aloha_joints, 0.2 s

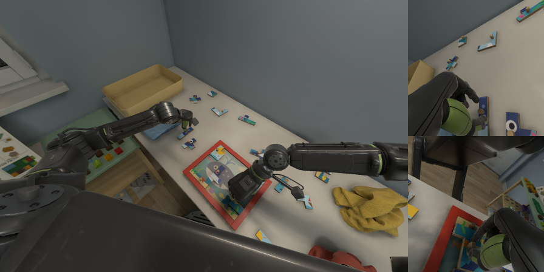R joints 85 39 -118 122 108 -47 -72, 235 -83 53, 0 0 -100, -74 67 0, 1, tips 15 34 124, 16 58 126, 6 44 71, -10 41 63, -21 39 57. L joints 44 49 -58 109 34 -67 49, 504 203 68, 1 0 -100, -99 12 -1, 14, tips 15 -27 124, 16 -67 126, 7 -44 74, -10 -40 66, -21 -39 60. Torso joints 407. Base. Camera 93 18 606, 57 14 -81, 24 -97 0
[0.765, 0.856, -1.012, 1.911, 0.594, -1.176, 0.853, 0.15, 0.015, -0.027, 0.124, 0.016, -0.067, 0.126, 0.007, -0.044, 0.074, -0.010, -0.040, 0.066, -0.021, -0.039, 0.060, 1.485, 0.686, -2.064, 2.131, 1.877, -0.820, -1.252, 0.01, 0.015, 0.034, 0.124, 0.016, 0.058, 0.126, 0.006, 0.044, 0.071, -0.010, 0.041, 0.063, -0.021, 0.039, 0.057, 0.407, 0.000, 0.000, 0.000]

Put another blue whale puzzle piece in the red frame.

[0.747, 0.794, -0.990, 1.854, 0.476, -1.296, 1.037, 0.14, 0.015, -0.026, 0.124, 0.015, -0.067, 0.126, 0.007, -0.044, 0.074, -0.010, -0.040, 0.065, -0.021, -0.039, 0.059, 1.486, 0.686, -2.062, 2.130, 1.879, -0.821, -1.253, 0.00, 0.016, 0.037, 0.124, 0.016, 0.056, 0.125, 0.006, 0.043, 0.070, -0.010, 0.041, 0.063, -0.021, 0.039, 0.057, 0.407, 0.000, 0.000, 0.000]
